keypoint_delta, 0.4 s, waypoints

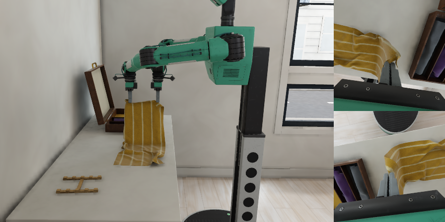R -50 410 1829, 0 100 -1, 1 -1 -100, 2. L -223 413 1821, -1 100 0, -2 0 100, 2. Base. Camera 686, 0 25 97, 100 -2 0

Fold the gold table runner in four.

R500500500500500504500500495 L500499500500500505500501496 B500500500
